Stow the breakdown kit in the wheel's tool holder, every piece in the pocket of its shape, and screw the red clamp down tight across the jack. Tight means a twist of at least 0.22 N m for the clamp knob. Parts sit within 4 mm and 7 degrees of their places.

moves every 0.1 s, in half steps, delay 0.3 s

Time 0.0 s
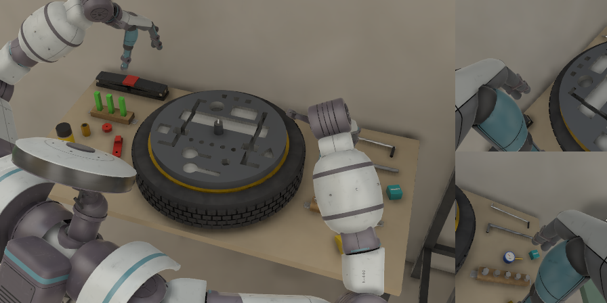C545 R568758508500600500561500580119t521486652i530630654m506630655e571772397 L431741601501600500439501420119t522514652i530370654m506370654e319751570

hold
B501498505
B504492518
B508484536
B512477552
B515473562
B516471567
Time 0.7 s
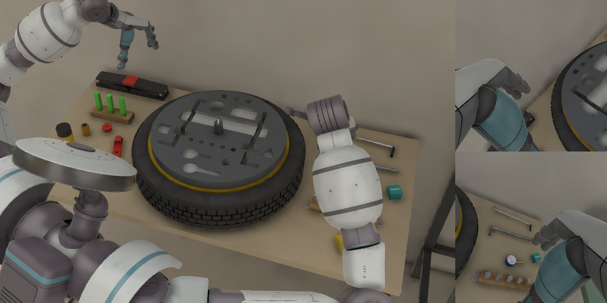C545 R567758513500600501558499581119t521486652i530630654m506630655e573772400 L426741602501600500442501419119t522514652i530370654m506370654e317751568

B516472566
B514475559
B511480546
B506487530
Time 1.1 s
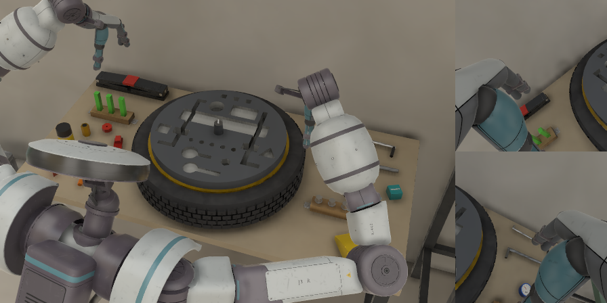C545 R558758541500600500542500591119t521486652i530630654m506630655e583772428 L404741603501600500458501409119t522514652i530370654m506370654e303751551

hold
hold
hold
hold
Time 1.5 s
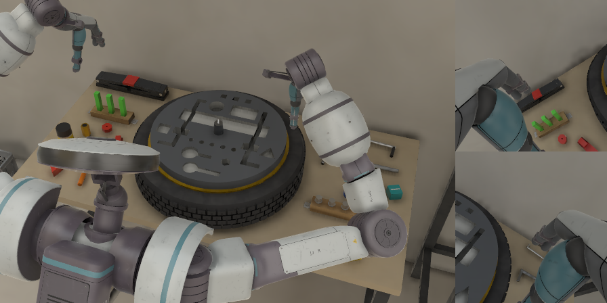C545 R549759559500600500531500595119t521486652i530630654m506630655e589772454 L389741602501600500469501405119t522514652i530370654m506370654e294751536

hold
hold
hold
hold
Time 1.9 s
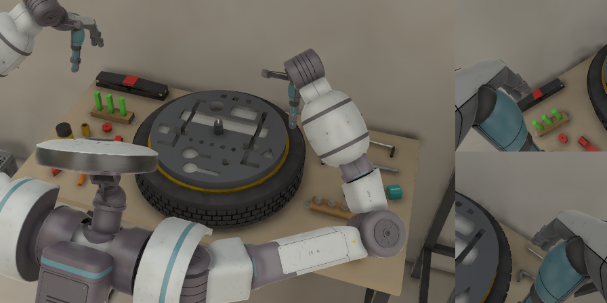C545 R549758558500600500531500595119t521486652i530630654m506630655e588772454 L389741602501600500469501405119t522514652i530370654m506370654e293751536

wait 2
R496502502501500503500
R491504504502500505500e501498498
R485506506502498508500e503496490
R480506507504498509500e503496490
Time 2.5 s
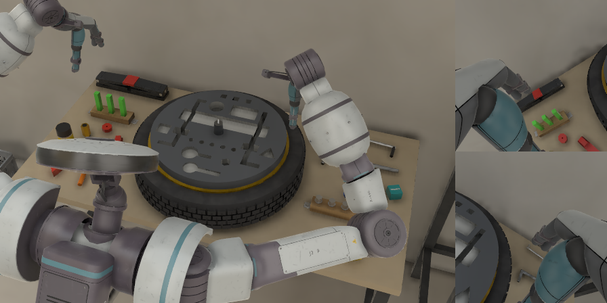C545 R549758558500600500531500595119t521486652i530630654m506630655e588772454 L389741602501600500469501405119t522514652i530370654m506370654e293751536

R476506509505500512500e504496489
R472510509505500516500e505496487
R466508511504498521500e505494487
R463510509505498524500e505496487
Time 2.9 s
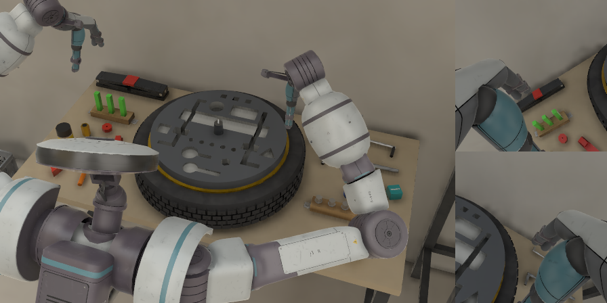C545 R545759560494600503531499595119t521486652i530630654m506630655e589771453 L389741602501600500469501405119t522514652i530370654m506370654e293751535

R460510510506500526500e506494481
R456510509506502531500e506494481
R449508508504502534500e508492474
R449508505503502539500e507492476
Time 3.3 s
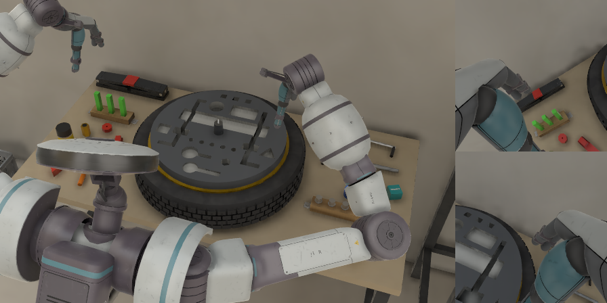C545 R538762562480598505530501595119t521486652i530630654m506630655e590770450 L389741602501600500469501405119t522514652i530370654m506370654e293751536

R447502504503504543500e509492468
R447504504500508548500e509494468
R450496504498510552500e508490470
R451494502496510555500e508492470
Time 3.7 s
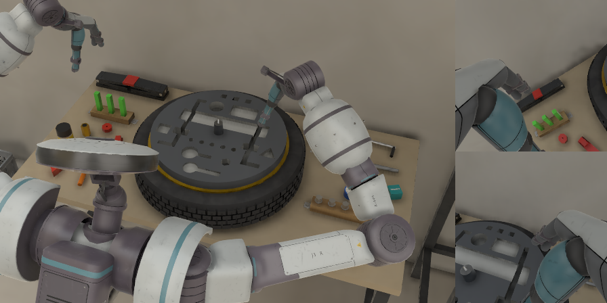C545 R526763564456590508530506595119t521486652i530630654m506630655e591769446 L389741602501600500469501405119t522514652i530370654m506370654e293751535

R455488502494514559500e508492465
R461484503491516564500e507492463
R469476503491518568500e508492458
R479472504489522572500e507492460
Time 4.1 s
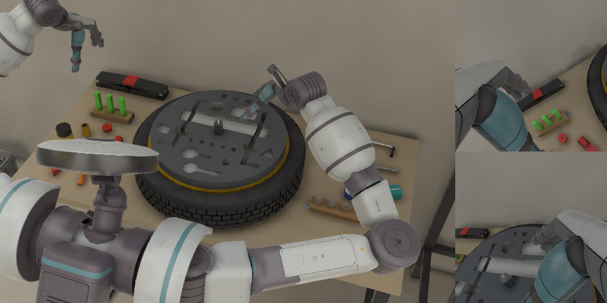C545 R514761565427568510532520593119t521486652i530630654m506630655e593767440 L389741602501600500469501405119t522514652i530370654m506370654e294751536

R490460506483524578500e507494460
R503448506479526585500e506492457
R515434506478526587500e505488459
R521426503476524587500e504490465
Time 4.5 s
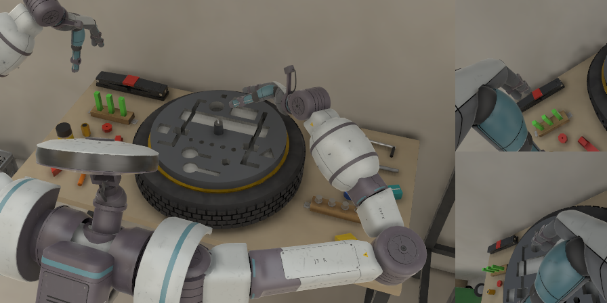C545 R507754566406527518529542586119t521486652i530630654m506630655e594765433 L389741601501600500469501405119t522514652i530370654m506370654e293751536

R529422502474520586500e502492471
R537424503472518585500e501490473
R549426503472516585500e501492473
R554434503470514584500e502492471
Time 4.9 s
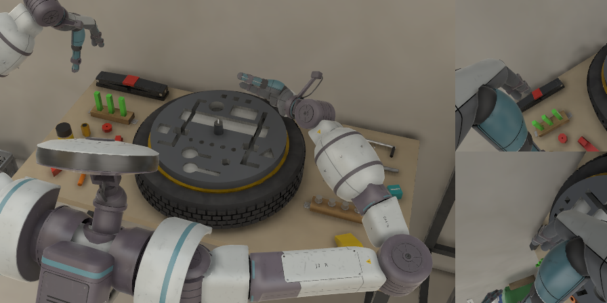C545 R510737568411472535507568573119t521486652i530630654m506630655e595763425 L389741601501600500469501405119t522514652i530370654m506370654e293751536

R558444503470514584500e501490473
R563452503469514586500e500490475
R567470504468512585500e500494475
R570478503468512585500
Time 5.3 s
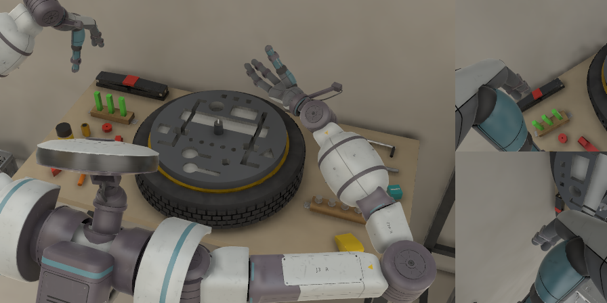C545 R522721569445436554469575558119t521486652i530630654m506630655e596761419 L389741602501600500469501405119t522514652i530370654m506370654e294751536

R564486500468510585500
R558490496470508582500
R548492493472506578500
R536492488473504576500
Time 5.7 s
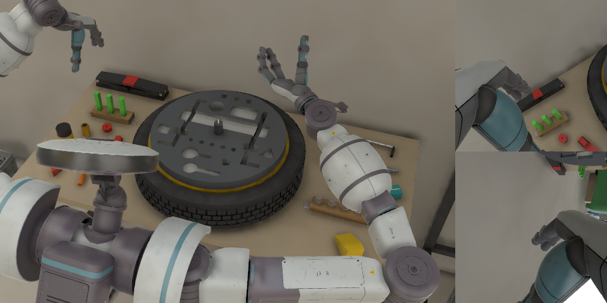C545 R538714571494432573431555547119t521486652i530630654m506630655e596759414 L389741602501600500469501405119t522514652i530370654m506370654e293751536

R525494484472502574500e498494487
R519500483472502574500e500492484
R511508481471502571500e500492484
R505510480472500569500
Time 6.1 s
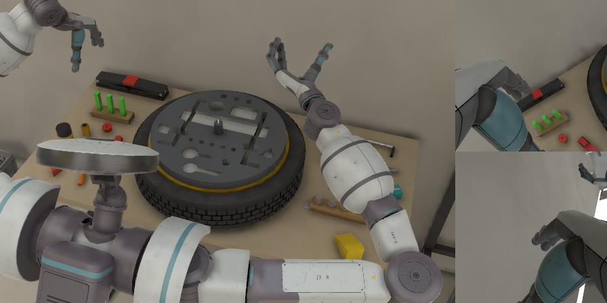C545 R549714569530456585411518541119t521486652i530630654m506630655e595757410 L389741602501600500469501405119t522514652i530370654m506370654e293751536

R501520478471500567500
R508524477471504564500
R524534479465510561500
R544544479463518557500
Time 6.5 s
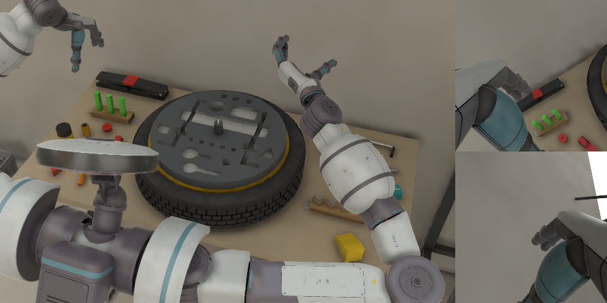C545 R552717566544495590412480542119t521486652i530630654m506630655e595756407 L389741602501600500469501405119t522514652i530370654m506370654e293751536

R565552475460524553500e497490480 Le499500502
R577560470458528550500e497488480
R579560462458530545500e496492479
R569560456460528542500e496496482
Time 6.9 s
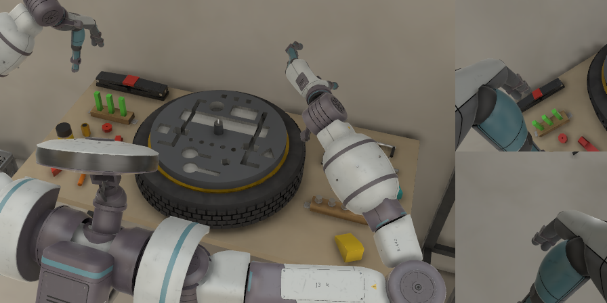C545 R558727561545536581431457558119t521486652i530630654m506630654e595755403 L389741602501600500469501405119t522514652i530370654m506370654e293751536

R557556452462526538500e495498484
R547550449463524537500e496496486
R539544448464520535500e496496486
R530538448466518531500e498498492
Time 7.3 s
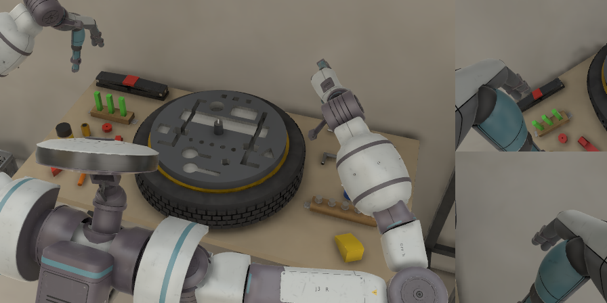C545 R573741551541571557459459581119t521486652i530630654m506630654e594753399 L389741602501600500469501405119t522514652i530370654m506370654e293751535

R521532447470516529500e499500490
R515528449471514527500e497500489
R512524451475512525500e498498492
R507520456476510521500e498498492
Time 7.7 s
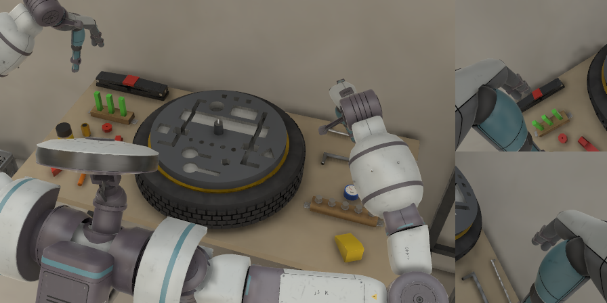C545 R580751539528591532480473594119t521486652i530630654m506630654e594753396 L389741602501600500469501405119t522514652i530370654m506370654e293751535

R505516459479508520500
R502510464483508518500
R502510469485506514500
R500508475486504513500
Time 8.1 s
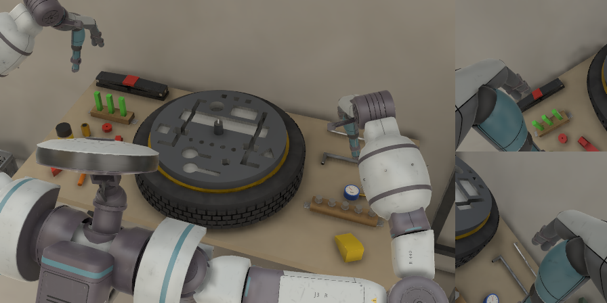C545 R582756528513598514491488599119t521486652i530630654m506630654e593753393 L389741602501600500469501405119t522514652i530370654m506370654e293751535

R500506479488502509500
R499502486492502507500
R499500490
hold
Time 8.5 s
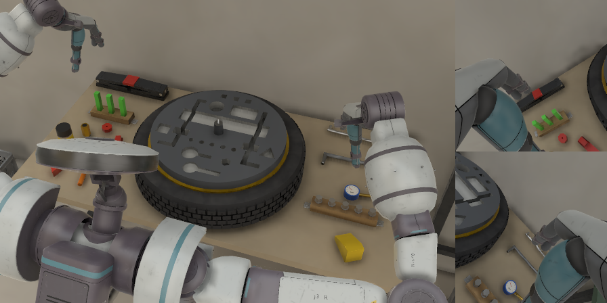C545 R582759521502600503496497600119t521486652i530630654m506630654e593753392 L389741602501600500469501405119t522514652i530370654m506370654e293751535

R500500500499500502500
hold
hold
R500500500
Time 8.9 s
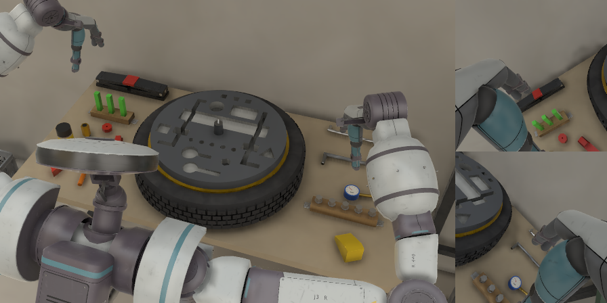C545 R581759520500600500497500600119t521486652i530630654m506630654e593753391 L389741602501600500469501405119t522514652i530370654m506370654e293751535

Ri499500500m500498500
Ri497500500m500476498
Ri494500500m500447482
Ri493500499m502433454
Rm503451448
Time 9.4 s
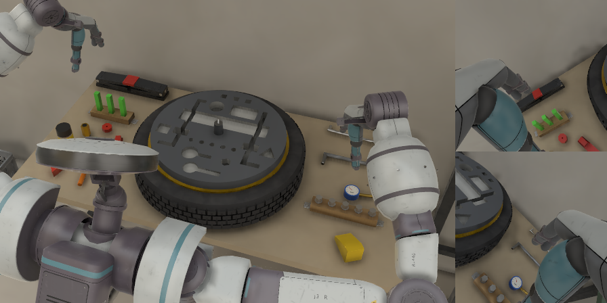C545 R581759520500600500497500600119t521486652i530630654m506630654e593753392 L389741602501600500469501405119t522514652i530370654m506370654e293751535

Rm502478463
hold
Rm500498492
Ri499499500m500499494
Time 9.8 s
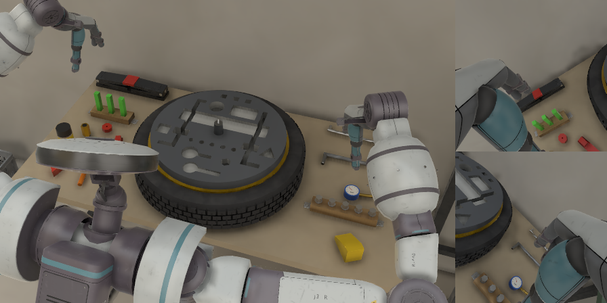C545 R581759520500600500497500600086t521486652i523627654m507560613e593753392 L389741602501600500469501405119t522514652i530370654m506370654e293751535

R504510509500502500500t500503501i499496501 L498516495500508500500
R509526524500504500500t500507501i500493500 L494538487500518500500
R517544544500508500500t500510501i500493499 L489560482500528500500t500497501i500503501m500504500
R523560561501512498500t500511501i500492499 L487574479498536499500t500493501i500507501m500507500
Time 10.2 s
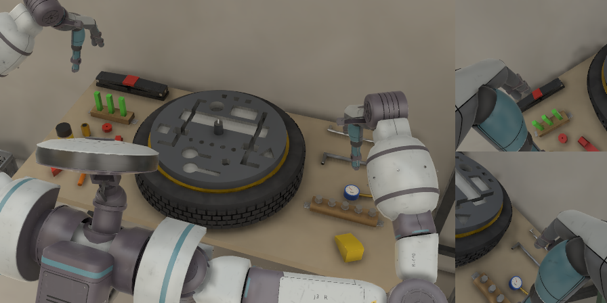C545 R581759520500600500497500600083t522486652i522625654m508554595e593753392 L389741602501600500469501405119t522514652i530370654m506370654e293751535

R527572570501514498500t500510500i500492499 L488580477498538499500t500490501i500510501m500510500
R529578574501514498500t500511500i500491500 L487580474498538499500t500489500i500510500m500511500
R531578575501516498500t500511500i500490496 L487580474500540500500t500490500i500510500m500511500
R529578574501516498500t500509499i501489490 L487580474499540497500t500490500i500510500m500511500
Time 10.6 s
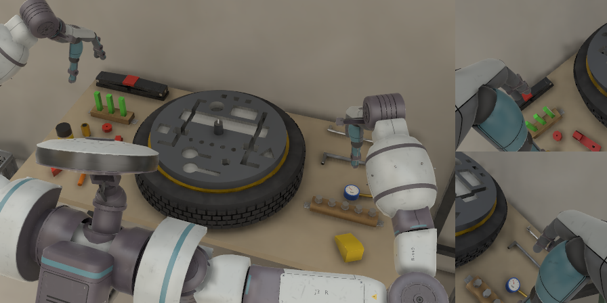C545 R585767528500600500502500600067t522496653i522614655m508554593e594753396 L387752598500600500451501413116t522511653i530374655m506373654e286756529

R529576574501516498500t500510493i502490485 L487580474498538499500t500489500i500511500m500511500
R531576575501516498500t501511486i502491485 L486580476498538499500t500488500i500511500m500511500
R530576577501516498500t502510483i502491490e501484558 L486580476498540499500t500488500i500511500m500511500
R530578577503514499500t502506487i502491496e498482564 L487580474498540499500t500497500i500501500m500501500
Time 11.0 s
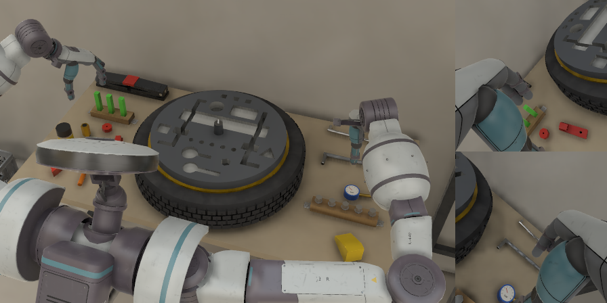C545 R591783543500600500513500599047t522509653i522600650m508554593e595754407 L385768593500600501429501430089t522497653i530388655m506387654e278761518

R531572575504514498500t501506492i501490499 L487578474498538499500t500487499i500507499m500504499e484502472
R529580574501516498500t500508497i501495500 L489580475498538499500t499500500i500502500m500502500
R530576577501516498500t500510499i501496500 L488578477498538499500t500498500i500504500m500505500
R531578575501516498500t500508500i500498500 L486582476498538499500t500493500i500506500m500504500
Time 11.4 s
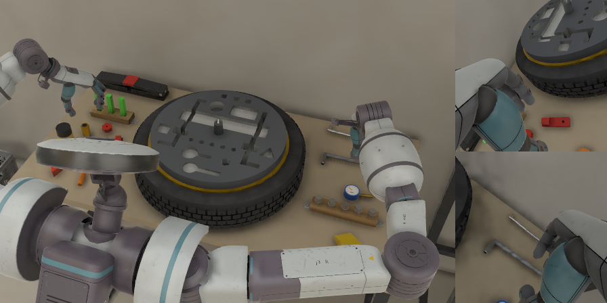C545 R597798559500600500523500597028t524522636i525588635m508554593e595753420 L382785588500600501412500452065t522485653i530399655m506399654e273763510

R528578571502514497500t500503500 L488578477498538499500t501481497i500512498m500506499
R524582562504512498500t500501500e487524564 L487578474500540500500t500498500i500501500m500501500
R517580542504508498500t500502500e489520547 L489582475500536500500t500508501i500495501m500499501
R509568521t500500499i500498499m500500499 L491584479498532499500i500492501
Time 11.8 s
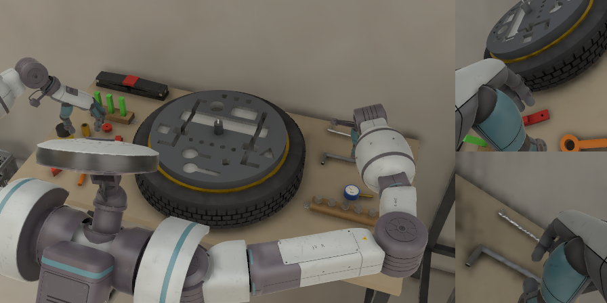C545 R603815575499600499534501594015t524532634i526582635m508554593e594756436 L379802583500600500402500478057t521480653i530404655m506402654e270764506

R503544506501502498500t501503498i501495498m500500497 L493578484498522499500
Rt500500499i500499500m500501500 L495570493500510500500t500502500m500499500
Rt500501501i500502501m500500501 L498546499
R501498498t500500501
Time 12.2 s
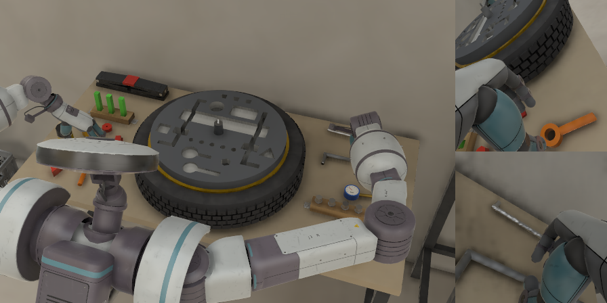C545 R607830584500600500539500592013t524534633i526581635m508554593e591760446 L377819578501600500400501505055t522480653i530404655m506403655e270766505

L501502498
hold
L500500500
R500502500 L499502502
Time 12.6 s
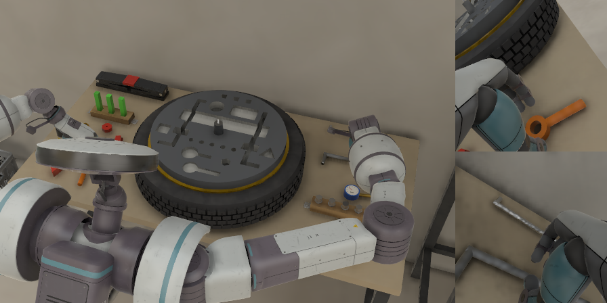C545 R607833585501600500540500592012t524535633i526581635m508554593e591761446 L376829577501600500400501509058t522481653i530402655m506403655e270768506

R499506502 L499506502
R499510502501502503500 L500508500499500502500
R497512501 L500510500
R500512500 L502510501
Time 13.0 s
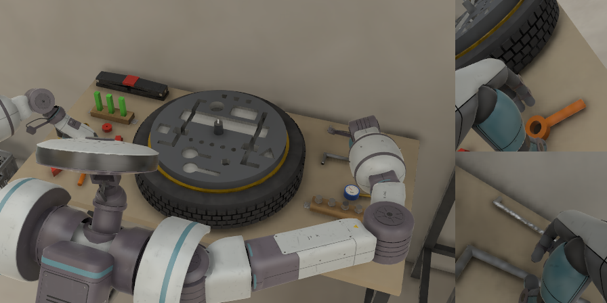C545 R607833585501600500540500592012t524535633i526581635m508554593e591761446 L376830577501600500400501509058t522481653i530402655m506402655e270768506

R500512500 L500510500
R500510500 L500510500
R500510500 L498510499
R500510500 L500510500
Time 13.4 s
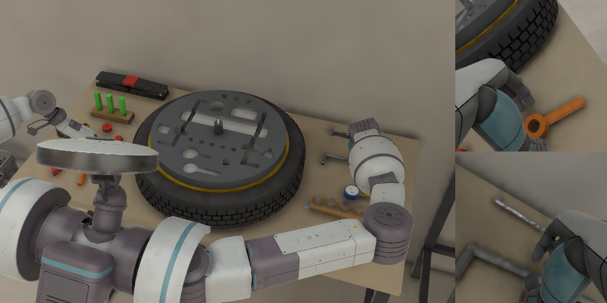C545 R607836585499600501541500591012t524535633i526581635m508554593e591762447 L377832577500600500400500509058t522481653i530402655m506402655e271769506

R500512500 L500510500
R500510500 L500510500
R500510500 L500510500
R500508500 L500506500
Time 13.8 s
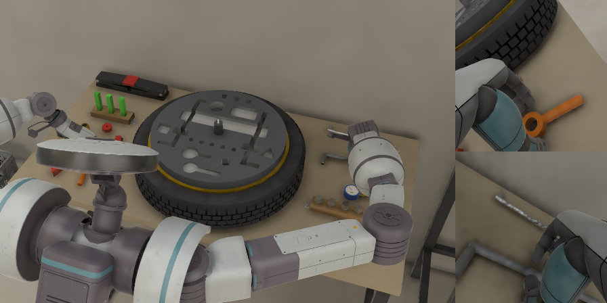C545 R607838585499600501540500591012t524535633i526581635m508554593e591763447 L376834577500600500400500509058t522481653i530402655m506402655e271769506

hold
L500500500
hold
hold
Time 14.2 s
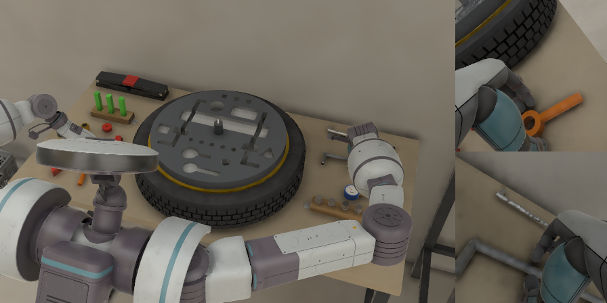C545 R607840585499600501541500591012t524535633i526581635m508554593e591764447 L377835577500600500400500509058t522481653i530402655m506402655e271770506

hold
R499502497
hold
R500502500
R500502500t500504500i500496500
Rt500505500i500495500
hold
